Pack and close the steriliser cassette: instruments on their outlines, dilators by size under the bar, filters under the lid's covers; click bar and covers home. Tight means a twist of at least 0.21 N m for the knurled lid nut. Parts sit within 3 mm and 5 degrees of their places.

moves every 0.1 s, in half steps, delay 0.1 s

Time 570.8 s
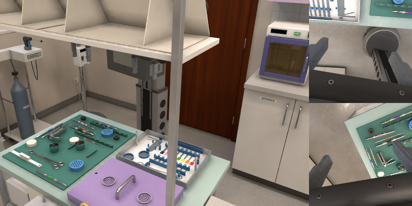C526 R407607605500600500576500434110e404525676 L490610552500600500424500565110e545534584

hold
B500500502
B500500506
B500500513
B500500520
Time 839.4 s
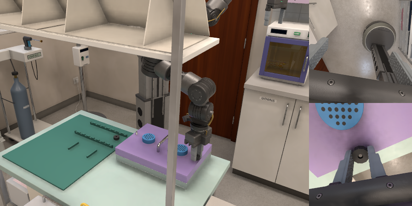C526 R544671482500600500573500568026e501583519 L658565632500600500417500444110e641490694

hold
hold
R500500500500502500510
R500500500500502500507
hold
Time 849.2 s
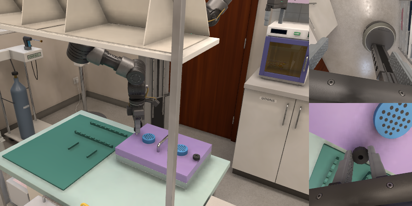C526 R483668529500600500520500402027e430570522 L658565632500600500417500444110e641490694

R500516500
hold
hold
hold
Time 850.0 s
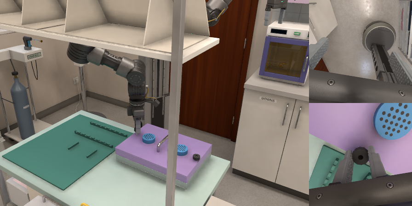C526 R483668529500600499519499402027e430570522 L658565632500600500417500444110e641490694

R497500501
hold
R497500501
hold
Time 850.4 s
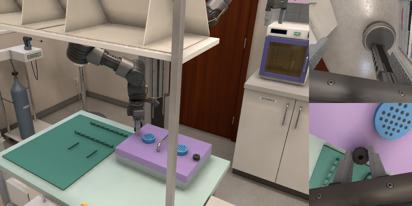C526 R483668529500600500519500402027e429570523 L658565632500600500417500444110e641490694

hold
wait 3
R500502500
R500504500
hold
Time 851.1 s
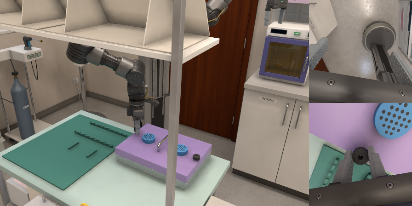C526 R482668529500600500519500402027e429570523 L658565632500600500417500444110e641490694

hold
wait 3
R501502503
hold
R501504503
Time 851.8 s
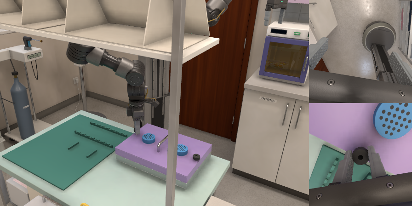C526 R482669528500600500519500402027e429571523 L658565632500600500417500444110e641490694

hold
hold
R502502501
hold
hold
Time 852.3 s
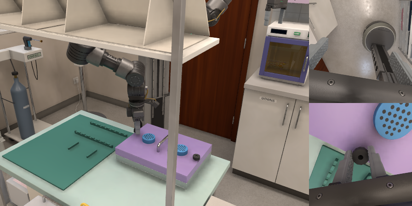C526 R482669528500600500519500402027e429571523 L657565632500600500417500444110e641490694

hold
R501502503
hold
hold
R501502503
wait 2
R502502501
hold
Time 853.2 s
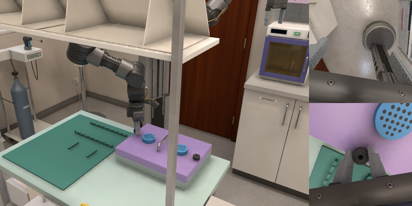C526 R482670528500600499519499402027e429571523 L657565632500600500417500444110e641490694

hold
R501502503
hold
hold
R501504503
hold
hold
R500504500
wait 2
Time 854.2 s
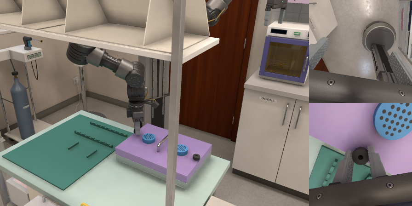C526 R482670528500600499519499402026e429571523 L657565632500600500417500444110e641490694

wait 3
R500502500
R498502499
R499504502
R498504503
R501502503
hold
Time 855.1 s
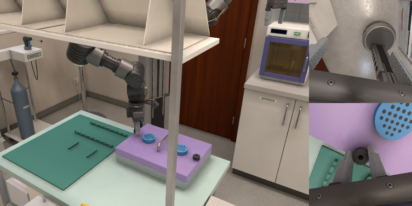C526 R482670528500600499519499402026e429571523 L658565632500600500417500444110e641490694

R502504504
hold
R503504502
R503502499
hold
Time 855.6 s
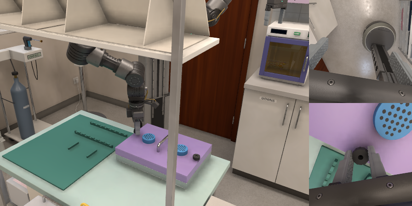C526 R482670528500600499519499402026e429571523 L657565632500600500417500444110e641490694

hold
R503504499
R502504497
R499502497
hold
R497504498
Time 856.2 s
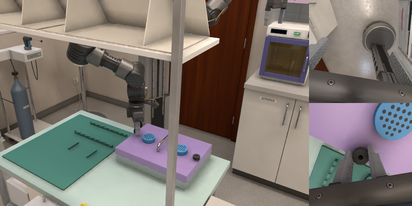C526 R482670528500600500519500402026e429571523 L657565632500600500417500444110e641490694

hold
R496504499
R494502501
R496504502
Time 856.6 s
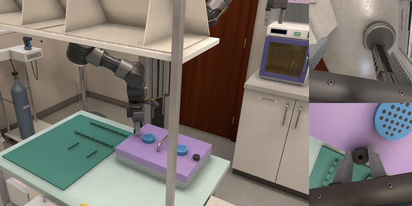C526 R482670528501600500519500402026e429571523 L658565632500600500417500444110e641490694

R495504504
hold
R495504507
R497504508
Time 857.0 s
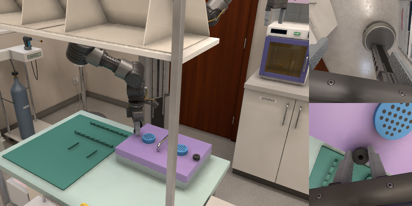C526 R482670528501600499519499402026e429571523 L658565632500600500417500444110e641490694

hold
R500504507
hold
R501502506
R501502503
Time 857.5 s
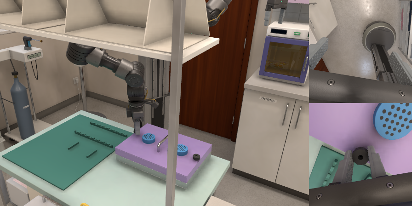C526 R482670528501600499519499402026e429571523 L658565632500600500417500444110e641490694

R499504502
R500504500
R499502497
hold
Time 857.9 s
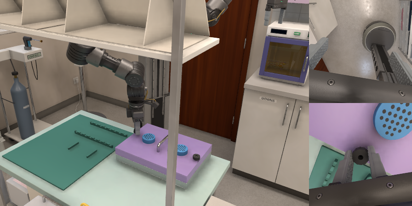C526 R482670528500600500519499402026e429571523 L658565632500600500417500444110e641490694

R498504496
hold
hold
R499504497
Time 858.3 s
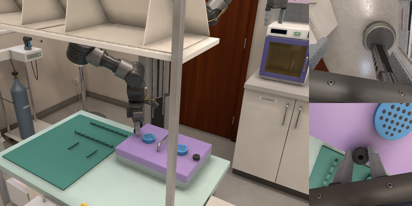C526 R482670528501600500519500402026e429571523 L658565632500600500417500444110e641490694

R501504496
R502504494
R501504491
hold
R502502489
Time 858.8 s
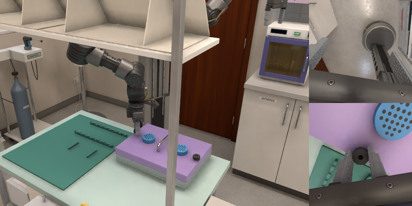C526 R482670528500600501519500402026e429571523 L657565632500600500417500444110e641490694

hold
R503504492500500500500
R502504497
R501504498500500500500
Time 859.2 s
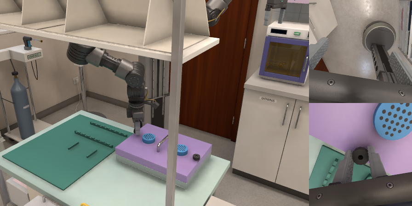C526 R482670528500600501519501402026e429571523 L657565632500600500417500444110e641490694

R500502500
R500500500
R499498502
R499500502500502500500
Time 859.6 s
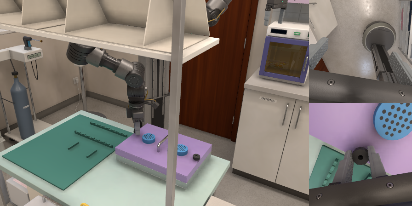C526 R482670528500600501519501402026e429571523 L658565632500600500417500444110e641490694

hold
R499502502
R499504502
hold
R499506502
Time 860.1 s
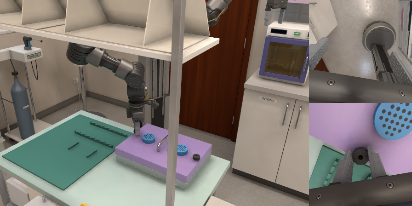C526 R482670528500600501519501402026e429571523 L658565632500600500417500444110e641490694

R499504502
hold
R497504498
R496504499
R494504498
R492504497
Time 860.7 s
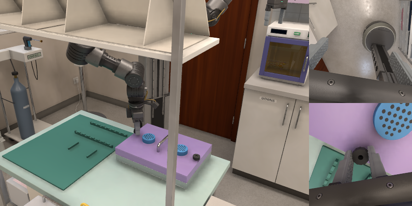C526 R482670528501600501519501402026e429571523 L658565632500600500417500444110e641490694

R491504496
R488504496
R485504497
hold
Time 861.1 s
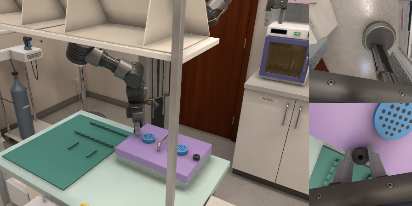C526 R482670528501600502519501402026e428571523 L658565632500600500417500444110e641490694

R489504498501500503500
R494504501502500501500
R496506499501500498500
R497508501
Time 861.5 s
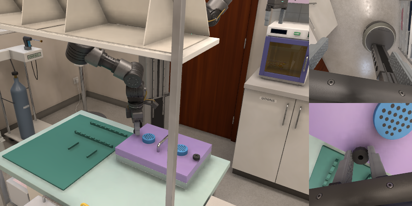C526 R482670528502600502519501402026e427571524 L658565632500600500417500444110e641490694

R497508501501500498500
R497506501
hold
R497504501
hold
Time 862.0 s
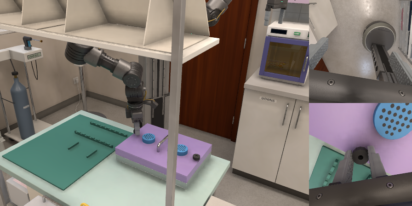C526 R482670528503600502519501402026e427572524 L658565632500600500417500444110e641490694

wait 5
R498502499
R497504498
R496504499
R496504502
hold
R497504501
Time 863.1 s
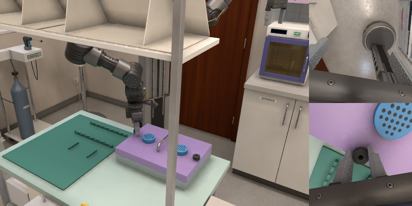C526 R482670528503600502519501402026e427572524 L658565632500600500417500444110e641490694

R499504502
hold
R501502503
R500504500
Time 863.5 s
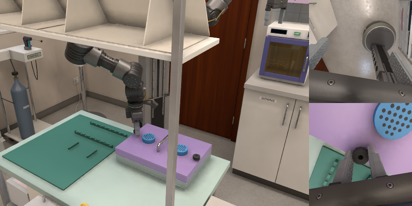C526 R482670528503600502519501402026e427572524 L658565632500600500417500444110e641490694

R501504498
hold
R501502498
R499502497
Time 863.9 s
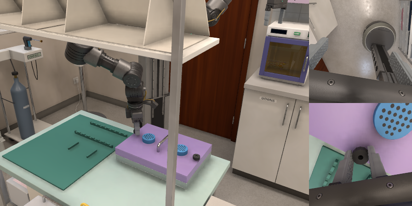C526 R482670528503600502519501402026e427572524 L658565632500600500417500444110e641490694

R498504496
hold
R496504495
hold
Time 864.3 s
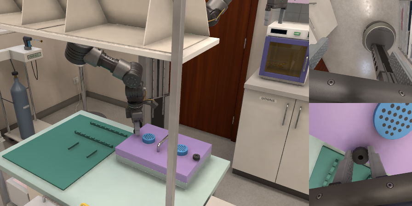C526 R482670528503600502519501402026e427572524 L658565632500600500417500444110e641490694

R493504495
R492504497
R494504498
R499502497500500500500 B500500500
hold
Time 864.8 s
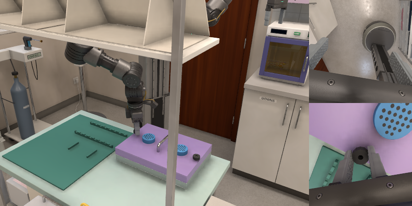C526 R482670528503600502519501402026e426572524 L658565632500600500417500444110e641490694

hold
hold
hold
R498500499499500502500
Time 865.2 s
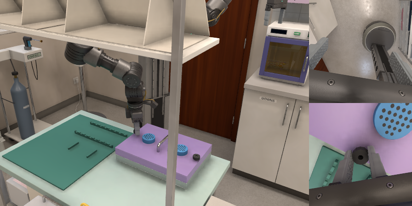C526 R482670528503600502519501402026e427572524 L657565632500600500417500444110e641490694

R497500498498500503500
R497498498497500505500
R497498498497500505500
hold
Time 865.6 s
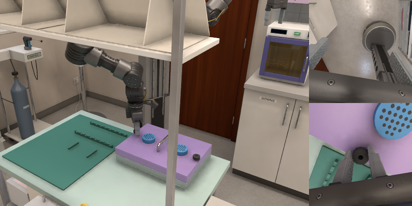C526 R482670528502600501519501402026e427572524 L658565632500600500417500444110e641490694

hold
R498498496499542502500
R498498496499586502500
R498498496499616502500
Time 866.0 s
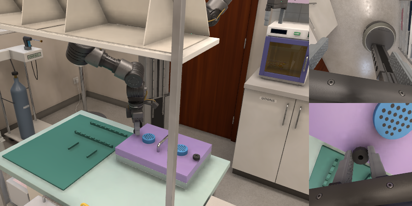C526 R482670528501600501513501401026e428572523 L658565632500600500417500444110e641490694

R498498496499620502500
R498498496499620502500e501496498
R496498495499620502500
R495498497499620502500
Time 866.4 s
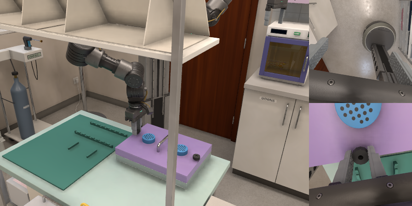C526 R482670528501600501441501419026e428573524 L658565632500600500417500444110e641490694

R495498497499620502500
R495498497499620502500
R497498498501620503500
R497498498502620501500e503498499
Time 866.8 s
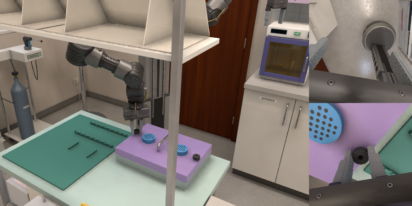C526 R482670528501600500401501483026e427573524 L658565632500600500417500444110e641490694

R497498498500620500500
R497498498499620502500
R497498498499620502500
R497498498501620503500
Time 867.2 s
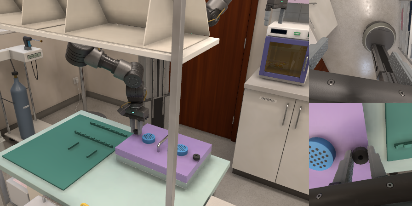C526 R481670528501600500418500557026e427573524 L658565632500600500417500444110e641490694

R497498498500620500500e500496500
R497498498500620500500
R498500499500620500500
R498500499502620501500
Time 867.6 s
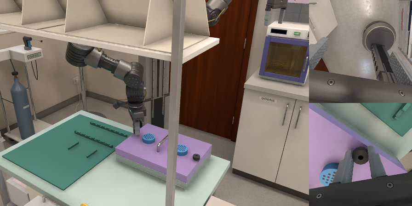C526 R481670528501600500482500598026e427574524 L658565632500600500417500444110e641490694

R498500499502620501500
R498500499500620500500
R498500499500620500500e500498500
R498500499500620500500
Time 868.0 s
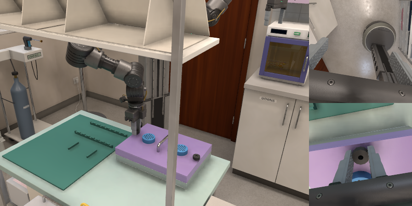C526 R481670528500600500556500583026e427575525 L658565632500600500417500444110e641490694

R499500497500612500500
R499500497500576500500
hold
hold
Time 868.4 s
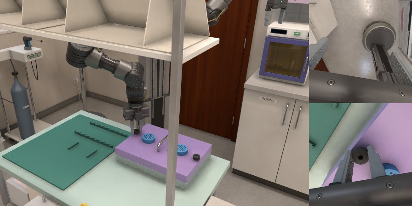C526 R482670528500600500596500528026e427575525 L658565632500600500417500444110e641490694

hold
R500500500
hold
hold
hold
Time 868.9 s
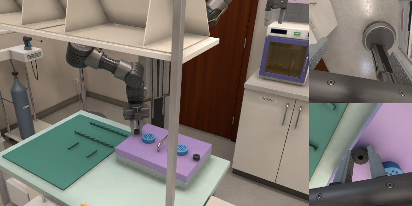C526 R482670528500600500597500525026e427575525 L658565632500600500417500444110e641490694

R498500499500496500510
R497500498500486500500
R497498498500450500500
R497498498500412500500
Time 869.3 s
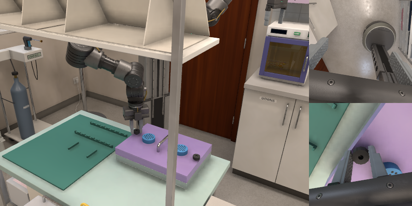C526 R481670528500600500595500531035e427575525 L658565632500600500417500444110e641490694

R500500500500386500500
R500500500500378500500e507496497
R502500501500376500500
R501498498500376500500
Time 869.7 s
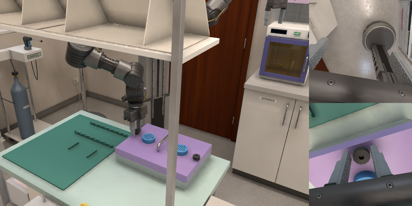C526 R481670528500600501551499586036e427575525 L657565632500600500417500444110e641490694

R500500500500378500500
R498500499500376500500
R500500500498378499500e504494498
R501500498498378499500
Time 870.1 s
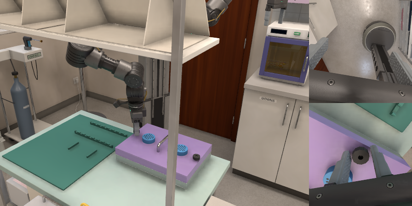C526 R481670528500600501473499596036e427575524 L658565632500600500417500444110e641490694

R500498500500378500500
R500500500500378500500
R500500500500378500500
R500500500500378500500e499494497
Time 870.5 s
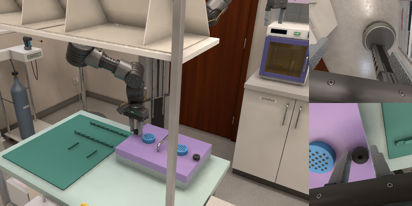C526 R481670528500600500412500548036e427574524 L658565632500600500417500444110e641490694

R500498500500378500500
R500498500500378500500
R500500500500378500500
R500500500500378500500e498496499
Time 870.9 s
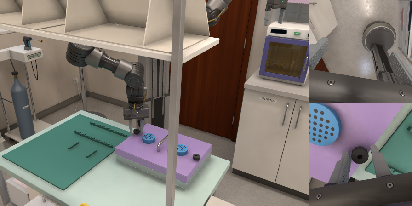C526 R481670528500600500405500470036e428573524 L658565632500600500417500444110e641490694

R500500500501378498500
R500500500501378498500
R498500499500378500500e501494498
R500500500500376500500
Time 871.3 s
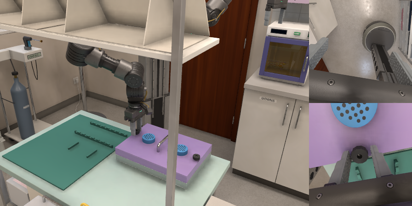C526 R481670528500600501455501411036e428573524 L658565632500600500417500444110e641490694

R500498500500376500500
R500500500500376500500
R500500500501378498500e501492498
R500500500501378498500
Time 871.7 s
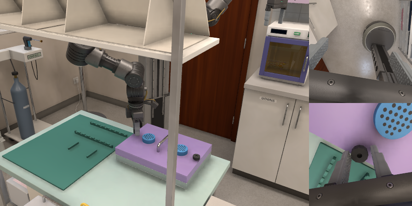C526 R481670528500600500533500406036e428572523 L658565632500600500417500444110e641490694

R500498500500378500500
R500498500500384500481
R500500500500418500500
R500500500500466500500
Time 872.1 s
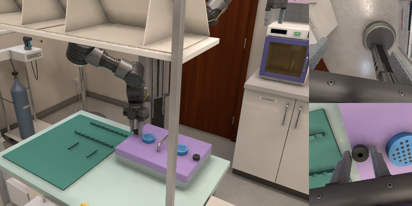C526 R481670528500600500590500456028e429571523 L658565632500600500417500444110e641490694

R500500500500532500500
R500500500500584500500
R500500500500616500500e500500500
R500500500500624500500
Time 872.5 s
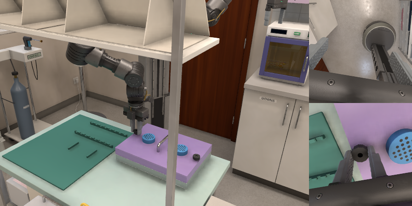C526 R481670528500600500576500435027e428572523 L658565632500600500417500444110e641490694

R500502500500626500500
R501502498500626500500
R501502498500626500500e500500500
R501502498500624500500
